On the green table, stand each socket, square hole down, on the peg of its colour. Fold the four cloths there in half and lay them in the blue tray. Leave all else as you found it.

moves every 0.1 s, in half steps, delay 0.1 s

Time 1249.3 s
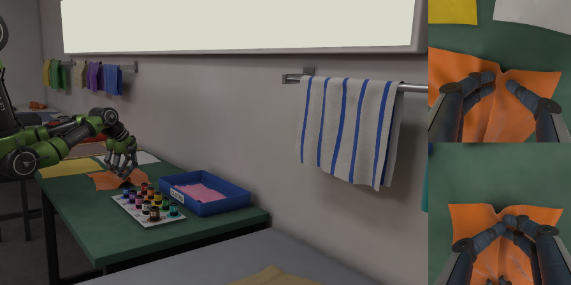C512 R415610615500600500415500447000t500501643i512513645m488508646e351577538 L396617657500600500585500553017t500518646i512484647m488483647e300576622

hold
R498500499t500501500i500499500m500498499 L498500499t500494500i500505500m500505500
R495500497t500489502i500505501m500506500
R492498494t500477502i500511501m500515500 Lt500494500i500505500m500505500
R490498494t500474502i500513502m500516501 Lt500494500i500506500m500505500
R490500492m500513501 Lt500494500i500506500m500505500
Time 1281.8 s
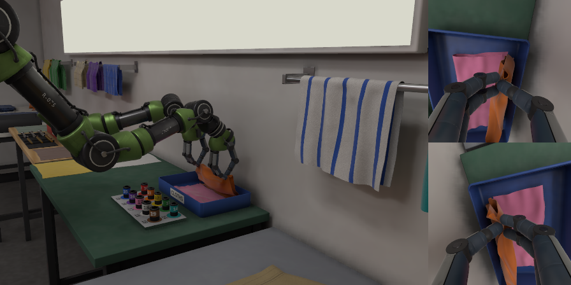C512 R509595569512599506411513456000t500496642i512509645m488512644e421559503 L483595607511599507583486554000t500505643i512492645m488493645e379554573

R513460509503500495500 L511462510503500495500
R510460508503500495500 L510462508
R508460506 L508460506501500498500
R505460505 L505460503501500498500
R505458503500500498500 L503460503
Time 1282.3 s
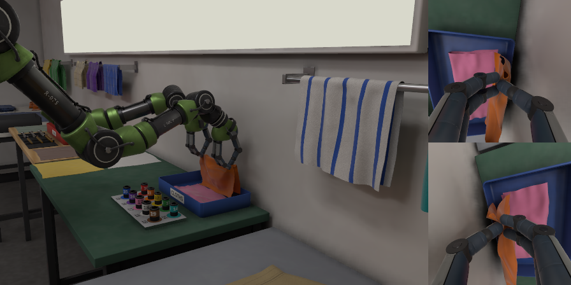C512 R512586571515598508412517457000t500496642i512509645m488512644e423557505 L487586609515598509583483554000t500505643i512492645m488493645e381552574

R503460503 L505458503501500498500
R502462501501500498500 L503460503
R502466501 L502466501
R500474502 L500476500
R500482500 L500482500
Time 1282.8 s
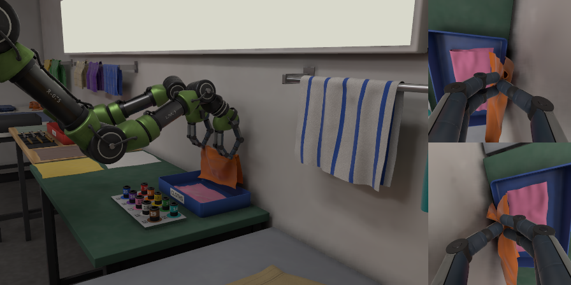C512 R513578571517598509412519457000t500496642i512509645m488512644e425555506 L488578610516598510582481554000t500505643i512492645m488493645e383550575

R498490500
hold
hold
hold
hold
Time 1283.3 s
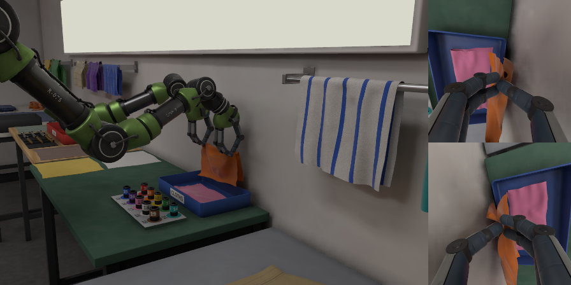C512 R513576572517598509412519457000t500496642i512509645m488512644e426554507 L488576610516598510582481554000t500505643i512492645m488493645e384549575

hold
hold
hold
R498500500 L498500500
R500502500500500498500 L498502500501500498500
R502508501 L500508502
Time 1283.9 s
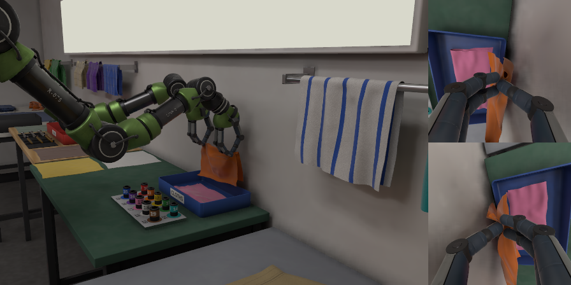C512 R513576572517598509412519457000t500496642i512509645m488512644e426554507 L488576610516598510582481554000t500505643i512492645m488493645e384549575

R503514503 L503514503501500498500
R503518503501500498500 L503518505501500498500
R502520501 L503520503
R498522500 L498522500501500498500
R495522497500502498500 L495522497
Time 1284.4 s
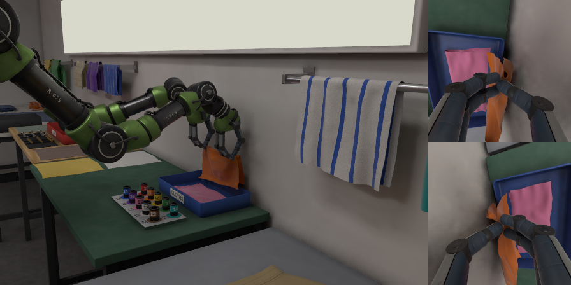C512 R514580572518598509412520457000t500496642i512509645m488512644e425555507 L489580611517598511582479553000t500505643i512492645m488493645e383549575

R490520494 L490522494
R486518491500500500500 L486520491500500500500
R483516490 L483516490499500502500
R481512488499500502500 L481512488
R478510487497500505500 L478510487497500505500
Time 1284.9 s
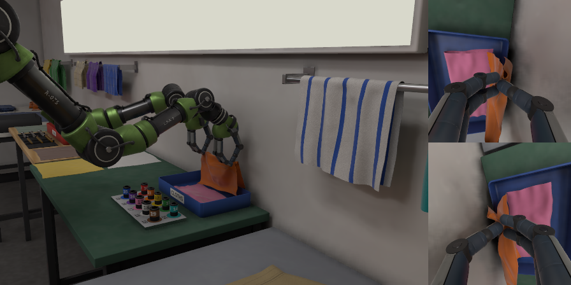C512 R513584571519598509412520457000t500496642i512509645m488512644e423557505 L488584610518598512582479553000t500505643i512492645m488493645e381552574

R478508487 L476510487
R478510487499500504500 L478508487497500503500
R478510487499500502500 L478510487499500502500
R481508488499500502500 L479510489499500502500
R483508490 L481508490499500502500
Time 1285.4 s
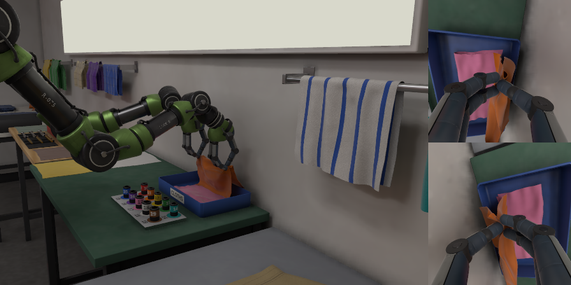C512 R508587568516598508411517457000t500496642i512509645m488512644e420560503 L483587607515598509583482554000t500505643i512492645m488493645e378555573

R486506493 L486506493
R490504494 L491504496
hold
hold
L498498499
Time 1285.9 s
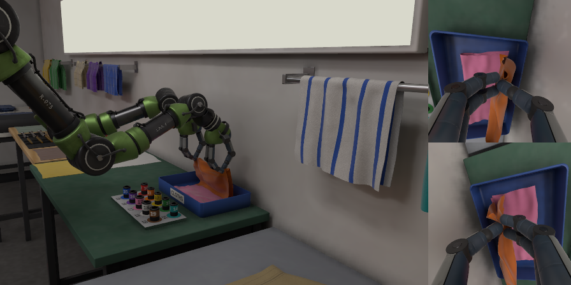C512 R506589567515599507411516457000t500496642i512509645m488512644e418561501 L481589605514599509583484554000t500505643i512492645m488493645e376557572

hold
hold
hold
hold
hold
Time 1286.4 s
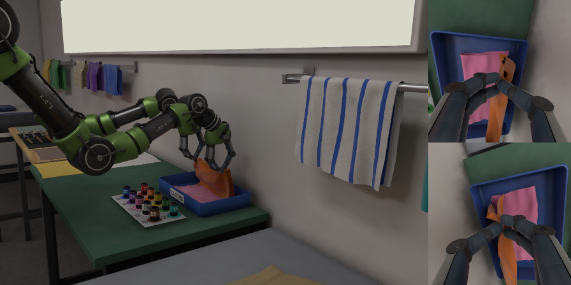C512 R506589567515599507411516457000t500496642i512509645m488512644e418561501 L481589605514599509583484554000t500505643i512492645m488493645e376557572

hold
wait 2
R498498500 L500498500
R503498503 L502498501
R508496506 L505498505501500498500
R513496509 L507500504503500497500
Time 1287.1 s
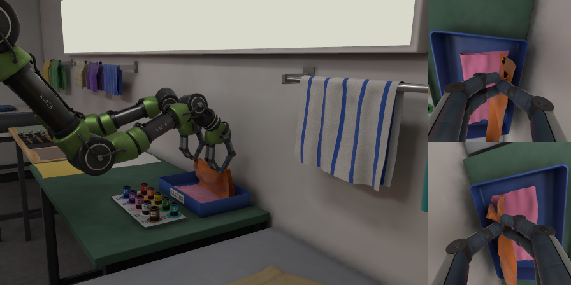C512 R506589567515599507411516457000t500496642i512509645m488512644e419561502 L481589605514599509583484554000t500505643i512492645m488493645e376556572

R515496513501500498500 L503508503
R517500512 L498516499
R513508509501500498500 L493520496
R505516505 L490520494498500500500
R496522499500500500500 L490520494499500502500
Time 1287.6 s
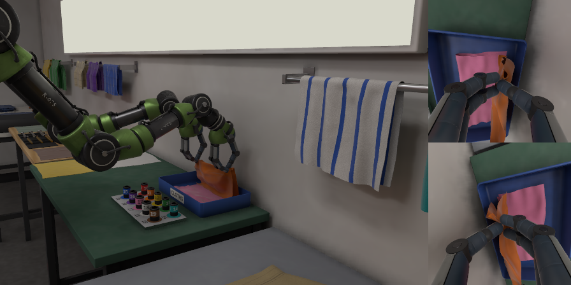C512 R510589570516598507412517457000t500496642i512509645m488512644e421559504 L482591606515598510583482553000t500505643i512492645m488493645e376557572

R488524495500500502500 L490520494499500502500
R486522493499500502500 L490520494499500502500
R486522491499500504500 L488520495497500503500
R486522491 L488520495497500503500
R486524491499500504500 L488520495497500503500
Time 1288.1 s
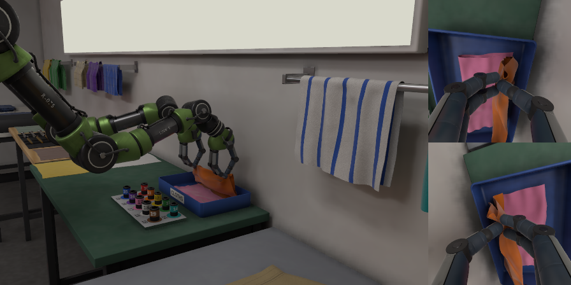C512 R508595569514599507411516457000t500496642i512509645m488512644e420560502 L480596605513599509583484554000t500505643i512492645m488493645e375558572

R486522491497500505500 L488518495499500504500
R486522491 L488518495499500504500
R483522490497500505500 L488518493497500505500
R483522490 L488518493
R483520490497500505500 L488518493497500503500
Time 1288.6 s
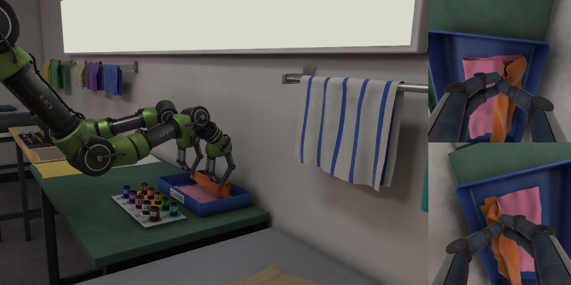C512 R505600567511599505411512456000t500496642i512509645m488512644e418562501 L478601603510599507583488554000t500505643i512492645m488493645e374559571

R483520490497500505500 L488518493497500505500
R483518490497500505500 L488518493497500505500
R483520490497500505500 L488518493497500505500
R483518490497500505500 L486518491497500505500
R481518488498500507500 L486516491
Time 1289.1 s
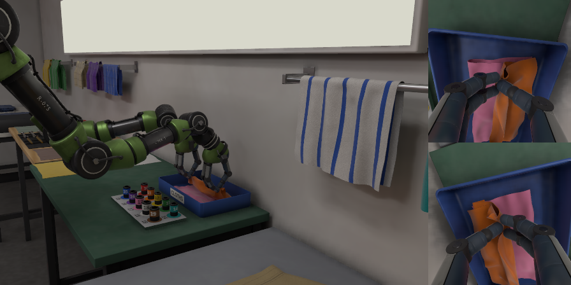C512 R502605564507600503410508456000t500496642i512509645m488512644e416563499 L476606602506600504584492554000t500505643i512492645m488493645e373559571

R481518488 L486516491497500505500
R481516488497500505500m500496499 L486516491497500505500
R479516489497500505500 L486516491497500505500
R478516487498500507500 L484516492497500505500
R480514486 L486514491
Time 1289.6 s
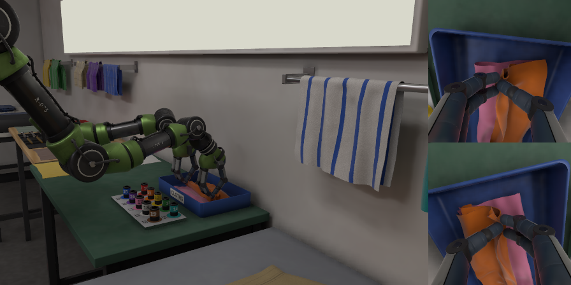C512 R498609562504600501410504456000t500496642i512509645m488512645e414565498 L473609600503600502584496554000t500505643i512492645m488493645e372560571

R483512490499500504500 L486510493497500503500
R488508493499500502500 L490506494
R491504496499500502500 L493504496499500502500
hold
R496500499
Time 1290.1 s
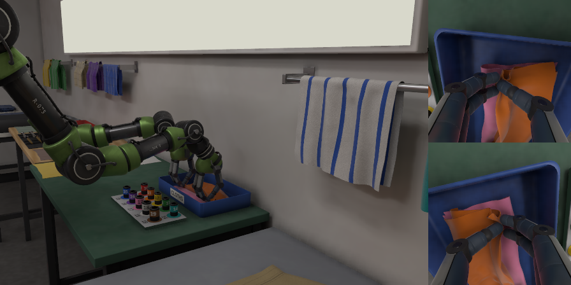C512 R495612560500600500410500456000t500496643i512509645m488512645e413566496 L470612598501600500584499555000t500505643i512492645m488493645e371561570

hold
hold
R500496500 L498496500
R502492501500500498500 L500494502
R507488504501500496500 L505488505501500498500
R513484509 L508484508501500496500
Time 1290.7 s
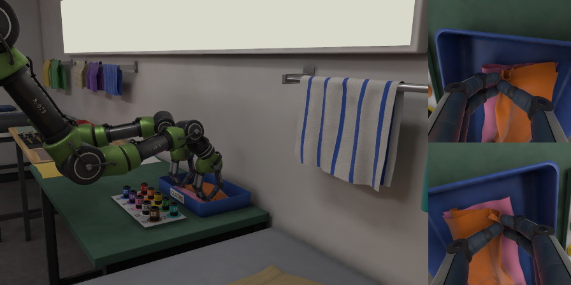C512 R495612560500600500410500456000t500496643i512509645m488512645e413566497 L470612598500600500584500554000t500505643i512492645m488493645e371561570

R517478512503500495500 L513480511503500495500
R520476514502500493500 L513476513502500493500
R522474513502500493500 L515474513504500493500
R520474514504500493500 L513474511504500493500
R520472514504500493500 L515474511505500495500
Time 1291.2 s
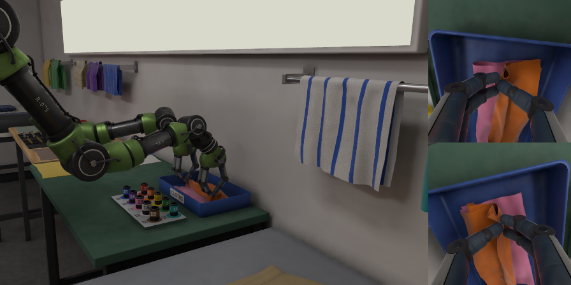C512 R500608563504600502410504456000t500496643i512509645m488512645e415564499 L474608601504600503584495554000t500505643i512492645m488493645e372560571

R520472514504500493500 L513472509503500495500
R520472514502500493500 L513472509502500493500
R518472514502500493500 L513472509504500493500
R518470514504500493500 L513472509504500493500
R517470512504500493500 L513470509504500493500
